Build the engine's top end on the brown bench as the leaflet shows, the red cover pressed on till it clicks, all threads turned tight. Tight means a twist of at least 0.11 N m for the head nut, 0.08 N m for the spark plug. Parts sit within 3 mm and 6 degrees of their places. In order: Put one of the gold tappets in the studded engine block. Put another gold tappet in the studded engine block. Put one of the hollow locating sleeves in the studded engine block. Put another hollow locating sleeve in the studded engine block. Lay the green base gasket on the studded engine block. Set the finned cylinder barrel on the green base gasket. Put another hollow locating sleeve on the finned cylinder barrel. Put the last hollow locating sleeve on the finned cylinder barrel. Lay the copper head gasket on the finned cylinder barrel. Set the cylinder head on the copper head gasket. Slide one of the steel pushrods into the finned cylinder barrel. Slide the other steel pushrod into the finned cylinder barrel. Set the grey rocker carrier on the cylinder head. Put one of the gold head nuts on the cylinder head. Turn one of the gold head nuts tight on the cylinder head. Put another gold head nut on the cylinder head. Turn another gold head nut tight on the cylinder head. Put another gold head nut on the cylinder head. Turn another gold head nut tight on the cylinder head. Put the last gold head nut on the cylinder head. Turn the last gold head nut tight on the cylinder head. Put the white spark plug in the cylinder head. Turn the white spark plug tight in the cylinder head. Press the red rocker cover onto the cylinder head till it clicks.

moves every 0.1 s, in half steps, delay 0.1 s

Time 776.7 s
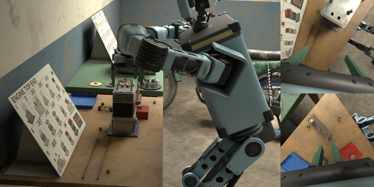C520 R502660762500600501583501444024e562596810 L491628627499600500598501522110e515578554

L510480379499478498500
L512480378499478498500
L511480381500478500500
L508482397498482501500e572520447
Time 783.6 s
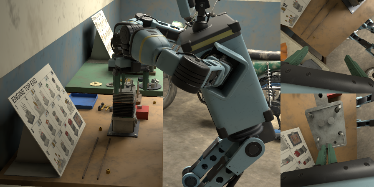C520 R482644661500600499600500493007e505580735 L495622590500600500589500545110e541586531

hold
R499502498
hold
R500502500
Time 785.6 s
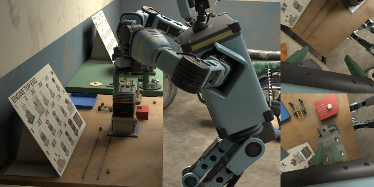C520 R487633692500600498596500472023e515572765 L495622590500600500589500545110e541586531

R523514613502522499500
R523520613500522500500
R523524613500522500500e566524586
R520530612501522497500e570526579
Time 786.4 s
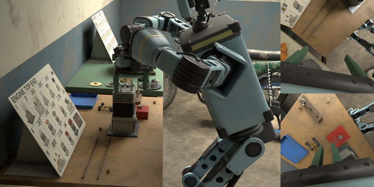C520 R497646742500600499581500442023e546585802 L495622590500600500589500545110e541586531

R520548604502522499500
R520548604502522499500
R520546599502522499500
R517540585502518499500
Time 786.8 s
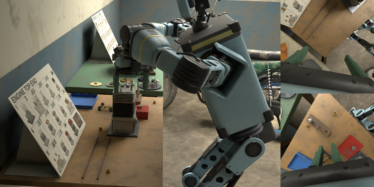C520 R501656765500600500570500429023e563595811 L495622590500600500589500545110e541586531

R514530565500514500500
R506516534
R502504510
hold
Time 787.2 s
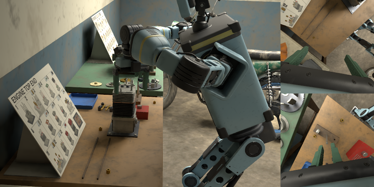C520 R503660774500600499566500424023e570598812 L495622590500600500589500545110e541586531

hold
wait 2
R499500498
hold
hold
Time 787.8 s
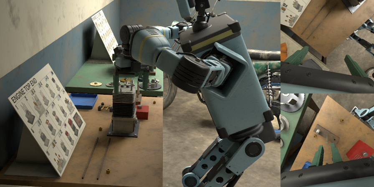C520 R503660774500600500566500425023e570598812 L495622590500600500589500545110e541586531

hold
R500518500
R500538500502502499500e492498501
R500542500
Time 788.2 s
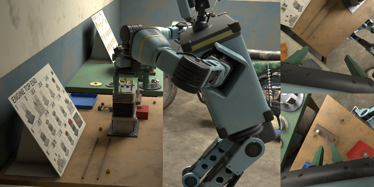C520 R503665774500600500565500424023e569598812 L495622590500600500589500545110e541586531

R498534501501500502500
R500520500
hold
R500500500
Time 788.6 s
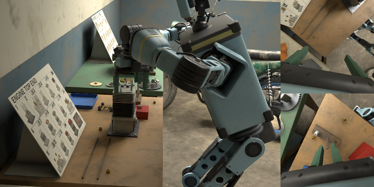C520 R503669774500600501565501424023e568598812 L495622590500600500589500545110e541586531

R500500500500500500477
hold
hold
hold
hold
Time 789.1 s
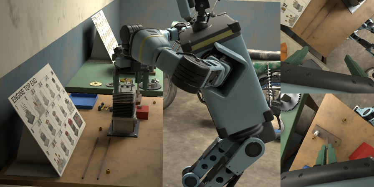C520 R503669774500600501565501424006e568598812 L495622590500600500589500545110e541586531

hold
R500462500
R500424500
R500410500500496500500
R500416500500494500500
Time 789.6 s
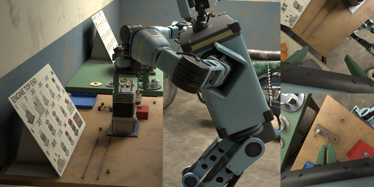C520 R503656774499600500566501425006e570596812 L495622590500600500589500545110e541586531

R500434496499494498500
R500452487499492498500
R494452462502488499500e473470491
R490442433500484500500
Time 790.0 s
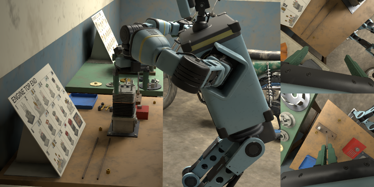C520 R502643770500600500571500429006e567592811 L495622590500600500589500545110e541586531

R487438415500480500500
R487444407500480500500
R485446403500482500500
R486448400500482500500e431448458
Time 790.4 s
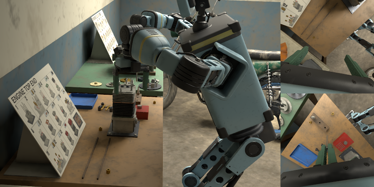C520 R499630749499600500580501441006e553582805 L495622590500600500589500545110e541586531

R486448400497480499500e435446452
R486448400497480499500e434450444
R486450400500482500500e436452438
R487450402500482500500e441454433
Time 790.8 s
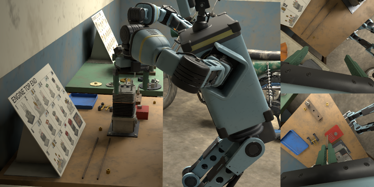C520 R497618727500600500588500453006e538571792 L495622590500600500589500545110e541586531

R486450400498482501500e447454428
R486452400498482501500
R486456399500480500500
R486464394500480500500e454470411
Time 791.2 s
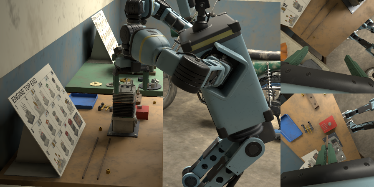C520 R494607704500600500594500467006e526562774 L495622590500600500589500545110e541586531

R485474392498480501500e461472408
R485482392498480501500
R485494390499482503500
R485506390499482503500e469496400
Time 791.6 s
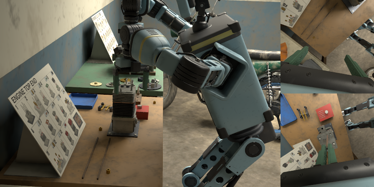C520 R491603680500600499598500481006e517558752 L495622590500600500589500545110e541586531

R484518395500482500500e474504403
R487532407500484500500e476516413
R492552443498490501500e480524452
R497558480
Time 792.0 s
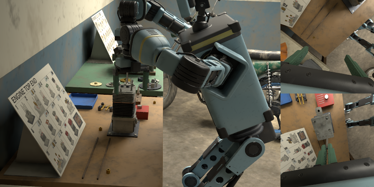C520 R488610660500600499600500492006e512560734 L495622590500600500589500545110e541586531

R498540501
R499514503500500500500
hold
hold
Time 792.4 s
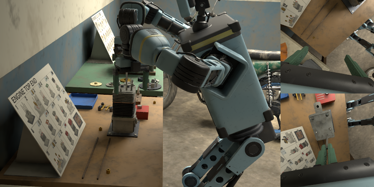C520 R488616660500600499600500493006e511563735 L495622590500600500589500545110e541586531

R501502502
R501506504
R501510502
R500512500
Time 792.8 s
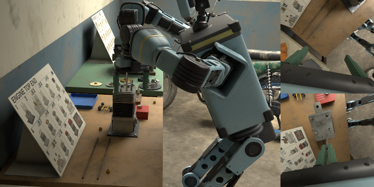C520 R488617661500600499600500493006e511563735 L495622590500600500589500545110e541586531

R499510498
R500510500
R500506500
hold
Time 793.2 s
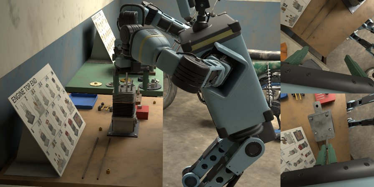C520 R488619660500600499600500493006e510564735 L495622590500600500589500545110e541586531

hold
R500500500
R500506500
R500530500
R500558500
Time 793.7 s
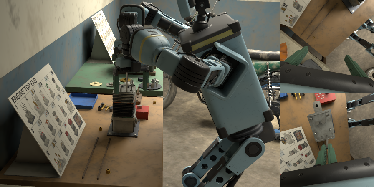C520 R488622660500600499600500493006e510566735 L495622590500600500589500545110e541586531

R500572500e490524502
R498576501
R500572500
R500566500
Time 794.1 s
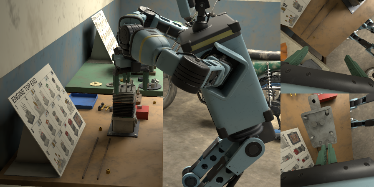C520 R488638660500600499600500493006e507573735 L495622590500600500589500545110e541586531

R500548500
R500528500
R501512502
hold
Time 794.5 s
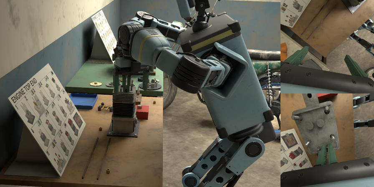C520 R488645660500600499600500493006e506576735 L495622590500600500589500545110e541586531

R500502500
hold
R500502500500500500510
R500502500500500500507
hold
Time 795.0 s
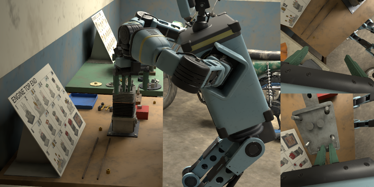C520 R488645661500600499600500492013e506577735 L495622590500600500589500545110e541586531

hold
hold
hold
R500466500
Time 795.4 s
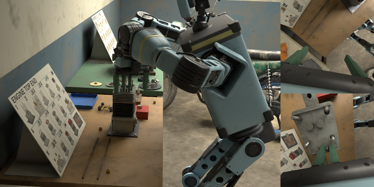C520 R488645661500600499600500493013e506577735 L495622590500600500589500545110e541586531

R499436503500500500540e513464506
R491434527500502500540
R482448554500502500540
R469474582500502500540
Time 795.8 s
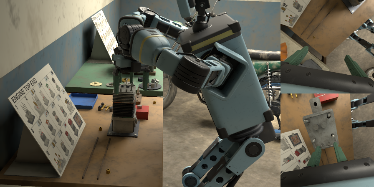C520 R486632666500600499600500492052e508570741 L495622590500600500589500545110e541586531

R462498599500504500540e515506580
R461514606500504500531e518512583
R461522606500504500500e521516578
R465538601502504499500e517528568
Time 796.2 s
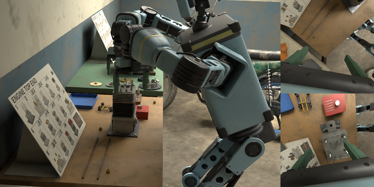C520 R477634689500600499599500489098e512573759 L495622590500600500589500545110e541586531

R465552594502506499500e516532560
R466566587
R470576580500504500500
R473582572500506500500
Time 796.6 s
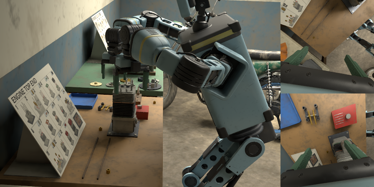C520 R470648709500600499599500486098e515582771 L495622590500600500589500545110e541586531

R475586569e509542531
R476590567501504502500e510538526
R476590567501504502500
R475588565500504500500
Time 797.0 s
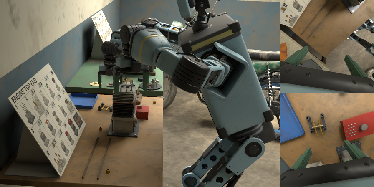C520 R465668724500600500598500482098e517591777 L495622590500600500589500545110e541586531

R477588564500504500500
R480574555501504502500
R486556542
R491530522
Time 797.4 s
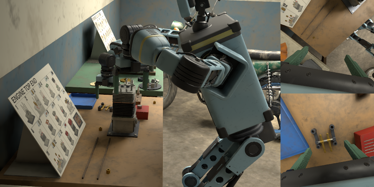C520 R460685736500600500598500480098e518601780 L495622590500600500589500545110e541586531

hold
hold
hold
R500524500e493506492
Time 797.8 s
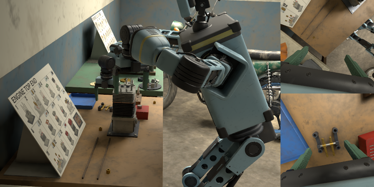C520 R460686737499600500598501480098e518602780 L495622590500600500589500545110e541586531

R501548497
R501554497
R500544500500502500500
R500526500
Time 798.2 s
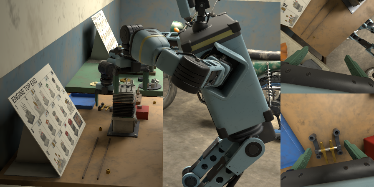C520 R460696737500600500598500479098e517607778 L495622590500600500589500545110e541586531

hold
hold
R500500500500500500460
hold
hold
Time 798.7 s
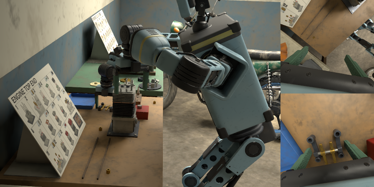C520 R460697737500600500598500479088e517607777 L495622590500600500589500545110e541586531

hold
hold
hold
R505466490500498500500
R510432475e502458506
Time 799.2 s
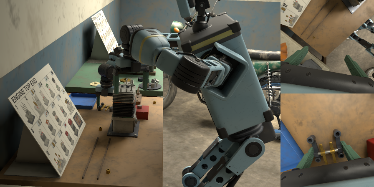C520 R461697737500600500598500479078e517606778 L495622590500600500589500545110e541586531

R515408460500498500500e501448504
R522402449500496500500e499448498
R522400445500494500500e497446493
R520400445e495448487
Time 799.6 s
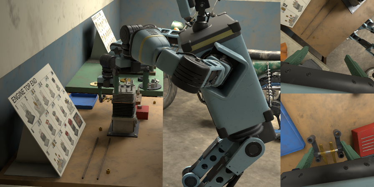C520 R464677727499600500598501482078e517594778 L495622590500600500589500545110e541586531

R522402445499496498500e497452486
R522400445500496500500e498448484
R523404442500496500500e493452477
R526408437500494500500e493454470
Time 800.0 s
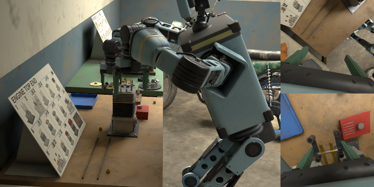C520 R469656715500600500599500485078e516584774 L495622590500600500589500545110e541586531

R529416429500494500500e490454461
R533428422500496500500e488460456
R535440412500496500500e483464444
R540454406499496498500e482466434
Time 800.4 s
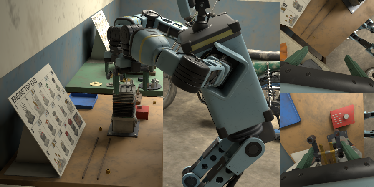C520 R476638699500600500599500488078e514575764 L495622590500600500589500545110e541586531

R539466400499496498500e482472430
R538478402498496501500e482482430
R528502427498496501500e484498446
R519520459e487508466
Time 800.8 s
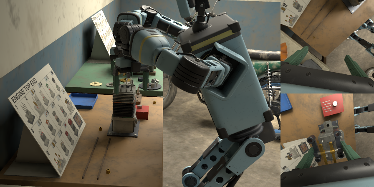C520 R484632677500600499600500492078e510571749 L495622590500600500589500545110e541586531

R509518484e494504485
Re499500498
R500498500
hold
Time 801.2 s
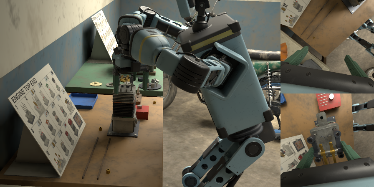C520 R486635674500600499600500492078e509572748 L495622590500600500589500545110e541586531

R500500500
R500506500
R500510500
R500512500
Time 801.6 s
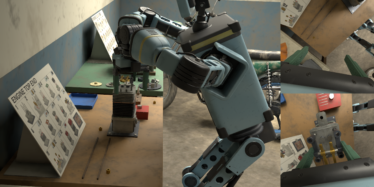C520 R486637674500600499600500492078e509572748 L495622590500600500589500545110e541586531

R500512500
R500508500
R500502500501498502500
hold
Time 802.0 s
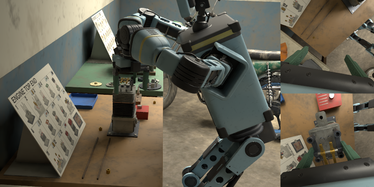C520 R486639674500600499600500493078e508573748 L495622590500600500589500545110e541586531

R500496500500500500500
R500500500
R500516500
R500532500
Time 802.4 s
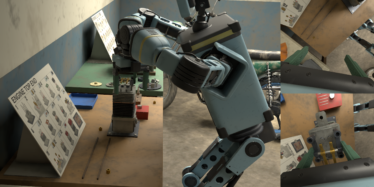C520 R486640674500600499600500493078e508574748 L495622590500600500589500545110e541586531

R500530500
R500520500
R500508500
R500502500e502494499
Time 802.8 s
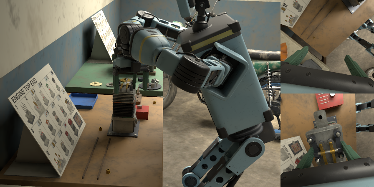C520 R486645674500600499600500493078e507577748 L495622590500600500589500545110e541586531

hold
hold
R500504500500500500514
hold
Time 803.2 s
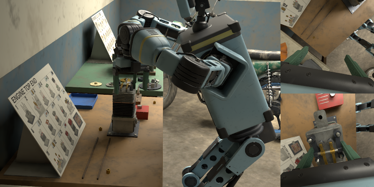C520 R486645674500600499600500493082e507576747 L495622590500600500589500545110e541586531

hold
hold
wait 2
R500460500
R501424508500502500500
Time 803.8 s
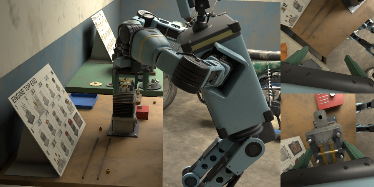C520 R486642674500600499600500493092e508575748 L495622590500600500589500545110e541586531

R503432544500514500500e523466538
R505464581500528500500e533474571
R505500605500536500500e538492590
R507528615500538500460e540512596
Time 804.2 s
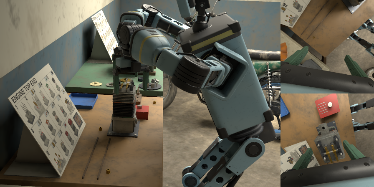C520 R487634689499600499597500475092e515570762 L495622590500600500589500545110e541586531

R507538617500538500460e545522596
R507538615502538499460e549526591
R507540615502538499460e556526586
R508544612500540500472e560530580
